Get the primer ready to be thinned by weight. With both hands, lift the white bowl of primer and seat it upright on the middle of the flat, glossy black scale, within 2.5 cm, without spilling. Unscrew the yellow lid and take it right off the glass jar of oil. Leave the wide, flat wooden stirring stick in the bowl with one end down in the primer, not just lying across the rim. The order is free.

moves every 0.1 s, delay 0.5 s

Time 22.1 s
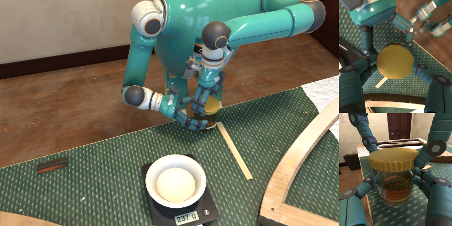C546 R526661408597517481480500402071t500455645i512543647m488543647e456694478 L529647406500600500556500583071t500544645i512457646m488456646e597590436

L500499500500453499500
L501499500500453499500
L501500500500454499500
L501500501500454499500e499489504
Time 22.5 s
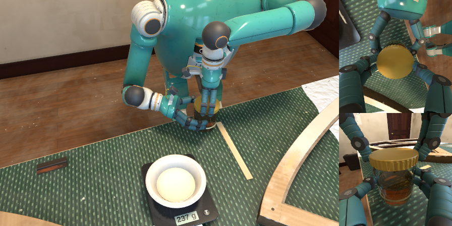C546 R526661408596518480480500402071t500455645i512543647m488543647e456694478 L529647406500600500504500600071t500544645i512457646m488456646e597588437

L501499500499454499500
L501499500500453499500
L501500501500453499500
L501500501500454499500
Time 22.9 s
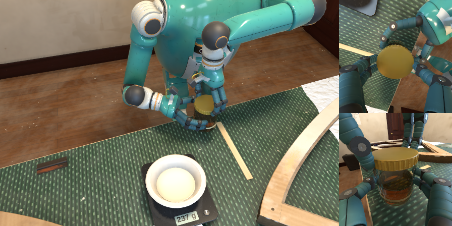C546 R526661408596518479479500402071t500455645i512543647m488543647e457694479 L529647406500600501439500579071t500544645i512457646m488456647e596585438

L501499501500454499500
L501500501500454499500e496487506
L501500501500454498500
L501500501501454498500
